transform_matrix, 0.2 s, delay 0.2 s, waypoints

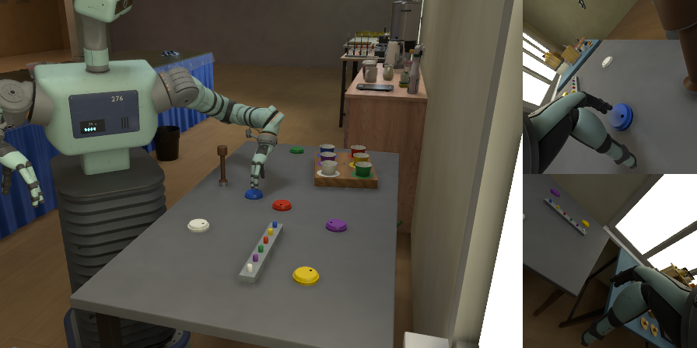R 511 -237 215, 0 0 -100, 82 57 0, 81, tips 13 -10 103, 18 89 104, 3 90 105. L 259 420 41, -1 0 -100, -73 69 0, 78, tips 12 7 104, 20 -83 106, 6 -85 105. Base. Camera 1475 -204 575, -83 43 -35, 46 89 0
right matrix: -0.565 0.825 0.002 0.511 0.825 0.565 0.000 -0.237 -0.001 0.002 -1.000 0.215; gripper: 0.081; thumb: 0.013 -0.010 0.103; index: 0.018 0.089 0.104; middle: 0.003 0.090 0.105
left matrix: -0.685 -0.728 -0.005 0.259 -0.728 0.685 0.000 0.420 0.004 0.003 -1.000 0.041; gripper: 0.078; thumb: 0.012 0.007 0.104; index: 0.020 -0.083 0.106; middle: 0.006 -0.085 0.105
base: 0.000 0.000 0.000

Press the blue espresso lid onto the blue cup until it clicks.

right matrix: -0.569 0.823 0.009 0.511 0.823 0.569 -0.002 -0.237 -0.006 0.006 -1.000 0.215
left matrix: -0.728 -0.685 0.001 0.273 -0.685 0.728 -0.005 0.400 0.002 -0.004 -1.000 0.038; gripper: 0.079; thumb: 0.012 0.007 0.105; index: 0.020 -0.085 0.105; middle: 0.006 -0.086 0.105
